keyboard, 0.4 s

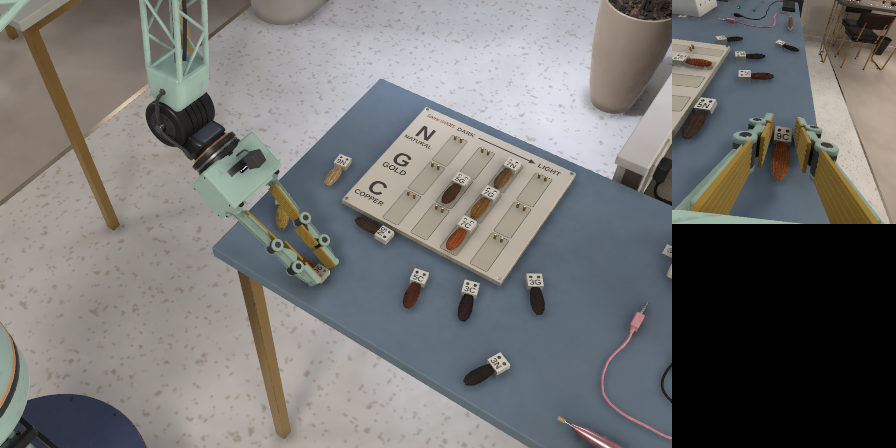R -69 1053 745, 64 57 -51, -62 0 -78, 33. Camera 1082, -3 78 62, 100 3 0

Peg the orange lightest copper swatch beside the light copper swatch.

> x33
